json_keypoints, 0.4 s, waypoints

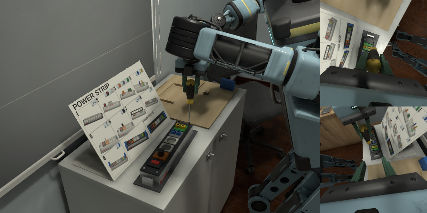R 359 -271 250, 21 76 -62, 96 -27 0, 46. L 384 -108 215, 1 0 -100, -99 15 -1, 33. Base. Camera 270 922 753, 19 -84 -51, -98 -21 -2
{"right": {"points": [333.0, -362.3, 323.6, 326.9, -262.5, 249.6, 390.3, -280.2, 249.8]}, "left": {"points": [382.7, -107.3, 334.6, 357.3, -103.8, 214.4, 409.8, -111.8, 214.8]}, "base": [0.0, 0.0, 0.000]}

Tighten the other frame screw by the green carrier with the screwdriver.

{"right": {"points": [333.3, -362.1, 323.5, 327.1, -262.3, 249.4, 390.6, -279.9, 249.6]}, "left": {"points": [382.9, -106.2, 332.5, 378.2, -98.2, 212.5, 388.6, -115.2, 212.6]}}
